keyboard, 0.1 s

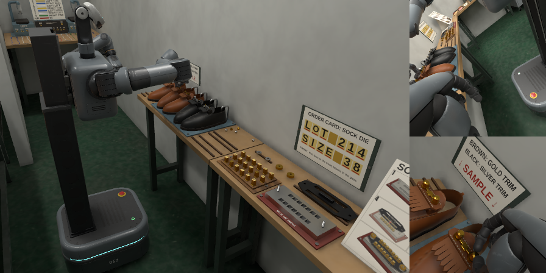R -121 609 1716, 0 100 0, 58 0 82, 0, tips 17 34 107, 25 55 109, 6 45 65, -14 43 58. L -528 609 1832, 2 100 1, -64 0 77, 45, tips 17 -4 124, 27 -88 125, 6 -44 75, -13 -40 66. Base. Camera 1485, 2 48 88, 100 -3 0

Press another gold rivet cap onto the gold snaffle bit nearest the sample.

R> f2 w1 L> x1
